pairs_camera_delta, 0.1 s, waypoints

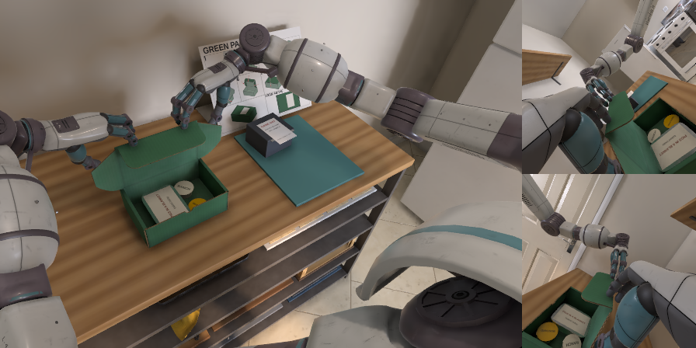R -164 -137 915, -36 84 40, -68 5 -73, 74, tips 19 11 153, 31 106 155, 6 105 155. L -342 -53 807, 11 29 95, -78 62 -10, 74, tips 19 -11 153, 30 -106 154, 6 -104 154. Base. Camera 1650, 9 -70 -71

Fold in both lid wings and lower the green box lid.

R: position x=-2 y=+14 z=-2 rotation rx=-8.4 ry=+9.5 rz=+4.8 grip=-17 thumb thumb_x=+2 thumb_y=+8 thumb_z=+0 index index_x=-1 index_y=-7 index_z=+0 middle middle_x=+0 middle_y=+0 middle_z=+0 | L: position x=+11 y=+6 z=+0 rotation rx=+2.2 ry=-8.2 rz=-11.6 grip=-2 thumb thumb_x=+2 thumb_y=-2 thumb_z=+0 index index_x=+1 index_y=+3 index_z=+0 middle middle_x=+1 middle_y=+1 middle_z=+0 | base forward=+0 left=+0 turn_left=+0.0
